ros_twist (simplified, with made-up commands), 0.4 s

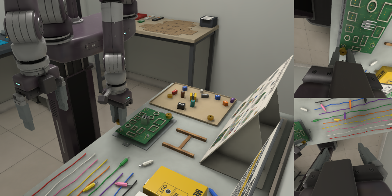R 299 -428 243, 0 1 -100, 0 -100 -1, 94. L 296 -155 68, 0 0 -100, 100 -1 0, 24. Base. Camera 833 -739 606, -50 71 -50, 82 57 -2

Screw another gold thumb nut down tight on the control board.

right_twist: {linear: {x: 0.000, y: 0.000, z: 0.000}, angular: {x: 0.00, y: 0.00, z: 0.00}}
right_gripper: {position: 0.094}
left_twist: {linear: {x: 0.001, y: 0.004, z: -0.042}, angular: {x: 0.00, y: 0.00, z: 0.00}}
left_gripper: {position: 0.000}
cmd_vel: {linear: {x: 0.000, y: 0.000}, angular: {z: 0.000}}
